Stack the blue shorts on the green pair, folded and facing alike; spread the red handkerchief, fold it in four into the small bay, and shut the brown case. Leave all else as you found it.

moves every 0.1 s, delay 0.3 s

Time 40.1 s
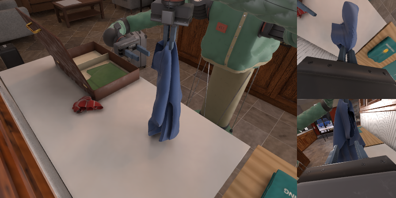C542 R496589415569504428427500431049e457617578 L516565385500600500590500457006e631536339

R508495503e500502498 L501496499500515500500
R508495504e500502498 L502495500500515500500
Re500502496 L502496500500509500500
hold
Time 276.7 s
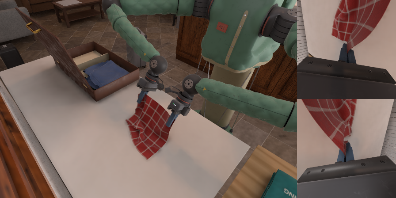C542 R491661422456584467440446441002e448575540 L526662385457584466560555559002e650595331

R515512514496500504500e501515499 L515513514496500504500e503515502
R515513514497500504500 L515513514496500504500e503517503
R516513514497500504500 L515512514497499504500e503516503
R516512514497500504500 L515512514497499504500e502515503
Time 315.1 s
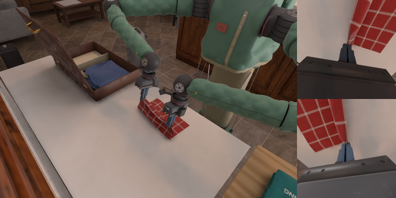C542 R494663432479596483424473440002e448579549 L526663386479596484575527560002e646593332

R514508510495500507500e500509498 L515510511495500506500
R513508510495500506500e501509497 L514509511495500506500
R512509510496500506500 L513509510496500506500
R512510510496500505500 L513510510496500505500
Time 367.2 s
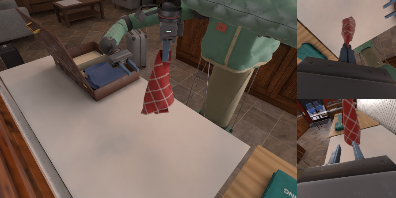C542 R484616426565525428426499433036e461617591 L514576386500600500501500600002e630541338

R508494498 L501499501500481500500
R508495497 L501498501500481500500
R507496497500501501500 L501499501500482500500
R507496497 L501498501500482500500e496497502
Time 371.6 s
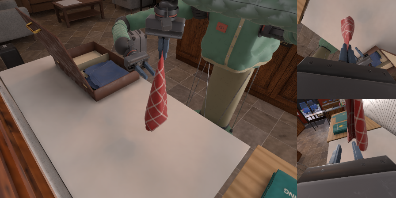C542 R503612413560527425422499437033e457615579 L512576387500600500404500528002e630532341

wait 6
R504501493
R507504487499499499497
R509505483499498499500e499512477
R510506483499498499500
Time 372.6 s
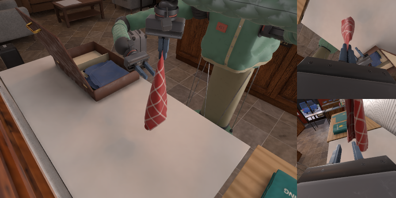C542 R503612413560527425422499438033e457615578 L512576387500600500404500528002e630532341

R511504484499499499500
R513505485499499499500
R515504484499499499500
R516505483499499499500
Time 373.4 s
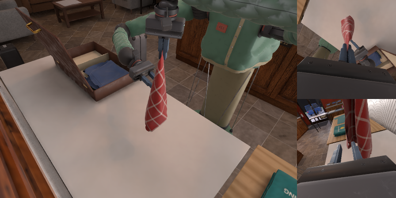C542 R512618399564523427425500434030e457623562 L513576388500600500404500528002e630532341

R509501492500500500500
R506500495500500500493
R505500497
R504500497500500500494
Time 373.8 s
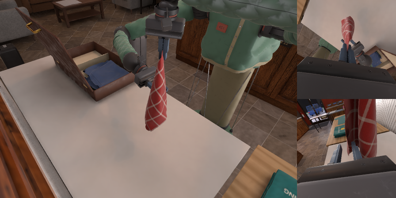C542 R518619393564522427425500434026e457624556 L512576387500600500404500528002e630531341

R504500497
R504499497500500500494
R503499498
R503499499500500501497
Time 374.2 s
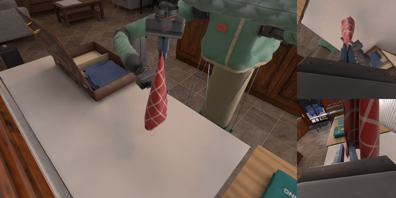C542 R519620392565522427425500434015e458625554 L512576387500600500404500528002e630531341

hold
R502499500500500500495
hold
R502499499
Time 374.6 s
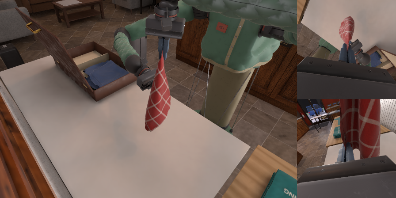C542 R520620391565522427425500434002e458625553 L512576387500600500404500528002e630531341

hold
hold
hold
hold
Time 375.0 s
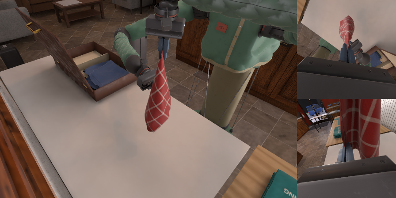C542 R520620391565522427425500434002e458625553 L512576387500600500404500528002e630531341

hold
hold
hold
hold
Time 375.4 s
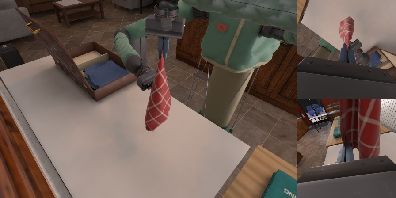C542 R520620391565522427425500434002e458625553 L513576387500600500404500528002e630531341

hold
hold
hold
hold
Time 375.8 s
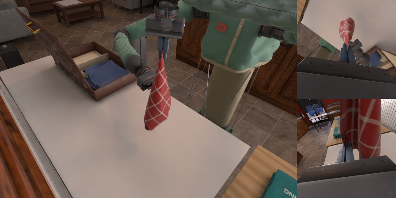C542 R520620391565522427425500434002e458625553 L512576387500600500404500528002e630531341

hold
hold
hold
hold
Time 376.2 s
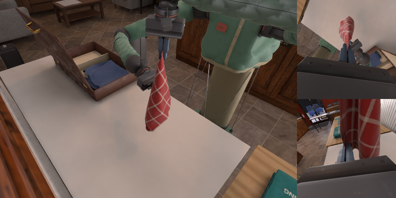C542 R520620391565522427425500434002e458625553 L512576387500600500404500528002e630531341

R496497505503500503500 L503500499500506500500
R490496509506500505500 L504501497500513500500e497507499
R487494511507500506500 L504502495500516500500e498509498
R489494511507500506500e492476502 L504502495500516500500e498510497
R488494510507500507500 L504502495500517500500e498511497
R488494509508499507500 L504503495500517500500e498511497
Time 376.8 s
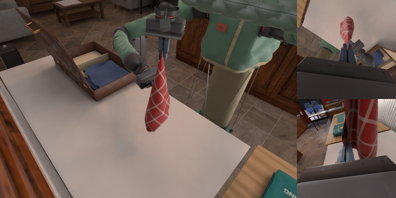C542 R517620393564529428425500434002e455619555 L513576387500600500408500539002e631533340

R489495509508499507500 L504504495500517500500e496511498
R489494509507500507500 L503503495500516500500
R489494509507500507500 L503503496500516501500
R488494509508500507500 L503503496500516501500
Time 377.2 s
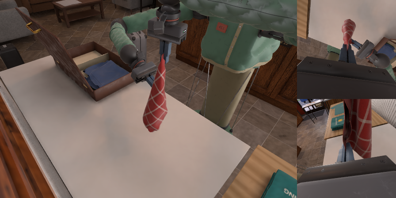C542 R512618397561542433426500433002e452608557 L514578384500600500420500560002e632535339

R488493508508500507500 L503503495500517500500
R489493507508500507500 L503503495500517500500
R489494507508499507500 L502504495500517500500
R489494507508499507500 L502504495499516500500e496508499
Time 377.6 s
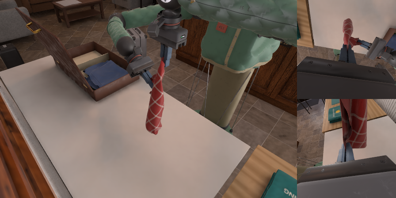C542 R506616401556554438426500433002e450600558 L515580383499600500437499577002e633539338

R489493507508500507500 L502504496499517500500e497507499
R490492506508500507500 L502504496500517500500
R490492506508500507500 L502505496500517500500
R490493505508500508500 L502505495500517500500
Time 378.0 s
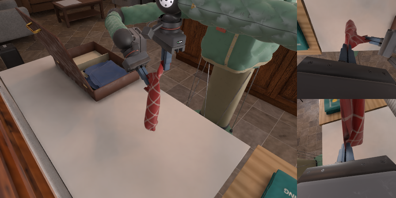C542 R500614404551566445426500432002e449593557 L515582380500600500457500590002e633541337

R490492505508500508500e498482487 L502504495500517500500
R490492505508500508500 L501505495500517500500
R489491505509499508500 L501505496500517501500
R489492504509499508500 L501505496500517501500
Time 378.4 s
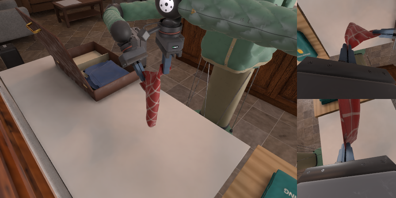C542 R496612406543577453426500432002e448586555 L515585378500600500481500598002e634544336

R489491504508500507500 L501505495500517500500e497508499
R488492504508500508500 L501506494500517500500e495507500
R488491504509500508500 L501506494499517500500
R488491504509500508500 L501506493499517500500
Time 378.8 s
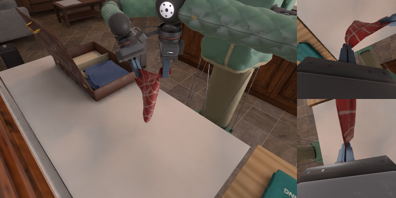C542 R491609408534586463427500432002e448578551 L514587377499600501505500600002e634547335

R487491504509500509500 L501506492499518500500
R486491505510500509500 L501506492499518500500
R486491505510500509500 L502506492499517499500
R486491504510500509500e502482481 L502506492499517499500
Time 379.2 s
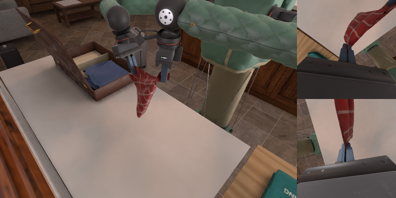C542 R486605408525593473427500432002e448572546 L513591375498600501530499595002e634551335

R486491505510500510500 L502506491498518499500
R486489504510500510500 L501506491498518500500e496506500
R486489504511500510500 L502507491498517500500
R486490504510500509500 L502508491498516499500
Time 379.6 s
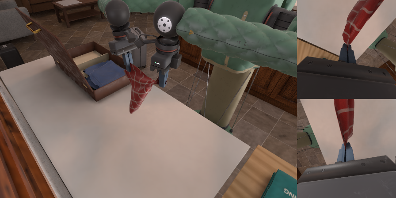C542 R480602409514598485427500431002e449564540 L512595373498600502553499585002e634554334

R490494504507500506500 L503505492498510499500
hold
hold
R497498505
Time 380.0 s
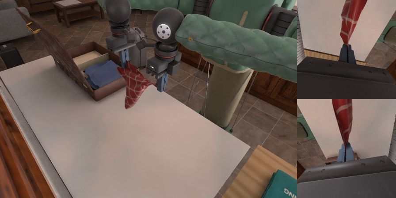C542 R476598409503600496428500431002e450558534 L511598371497600502572500569002e634556334

hold
hold
hold
hold
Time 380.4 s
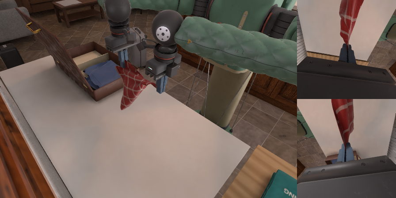C542 R476597409502600498428500431002e450558534 L511598371497600502573501568002e634556334

hold
hold
hold
hold
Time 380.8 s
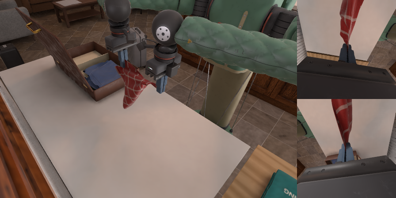C542 R476598409502600498428500431002e450558534 L511598371497600502573501568002e634556334

hold
hold
hold
L504499497499499499500
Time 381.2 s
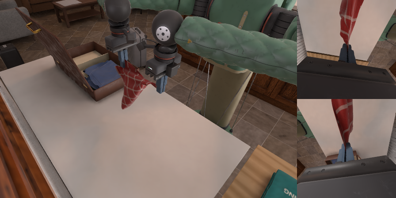C542 R476597409502600498428500431002e450558534 L511598371497600502573501568002e634556334

R500496504502501502500 L502502502503499503500
R503493504 L499505508508499507500
R507491503502500502500 L499508511510499509500
R509490502 L498509513511500510500
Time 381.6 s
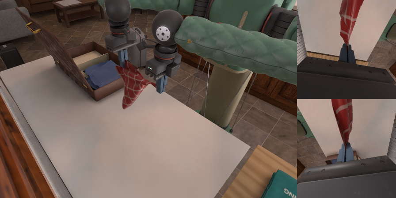C542 R476597409502600498428500431002e450558534 L511598371497600503573500568002e634557334

R510489502 L498509514512500511500e513527495
R511488502 L498510515513500512500e513527496
R512487502 L498512516513500512500
R512487502e502496491 L499514515513500512500
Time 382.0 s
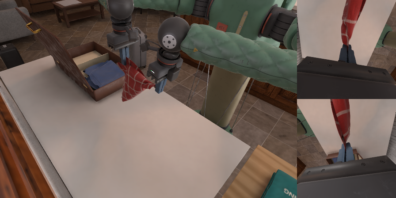C542 R478594410500600500427500431002e450555533 L510602376484597517573500568002e640566331

R511483502 L499514515513500512500
R512485503 L500515514513500512500
R512486504 L501515515513500512500
R511485504 L501515514513499512500
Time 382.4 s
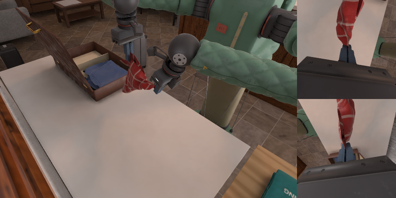C542 R482589411500600500427500431002e451552532 L509608382467588534573500569002e648578330

R509486504 L501513513512500511500
R508488504 L502512511512500511500
R507490504 L502511510511500510500
R506491503 L503510509510500509510
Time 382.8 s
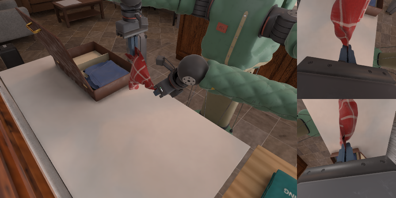C542 R487584412500600500427500431002e451550532 L509615388453574549572500569002e657592330

R504493503 L504509505509500508500
R502494504 L505508502508500508532e511524505
R502495504 L507507499507500507500
R502496503 L509504498507500507516
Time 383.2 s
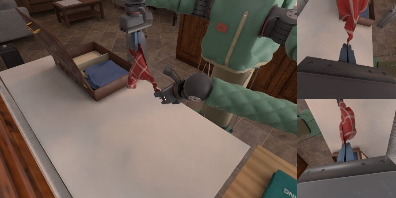C542 R489580413500600500428500431002e452549531 L509619391444558559573500569002e663603332

L511505497507500506500
R501498502 L511504496506500506500
L511503496505499505500
L512503496505497505500
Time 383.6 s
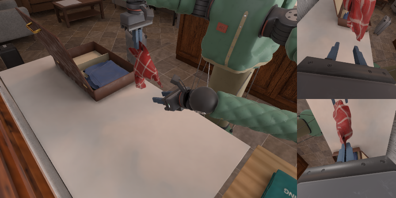C542 R490579414500600500427500431002e452548532 L512622390438546564572500569045e671611334

L513503497505494505500
L514503496504492505495
L515503494504490505500
L515502495504490505500e524505505
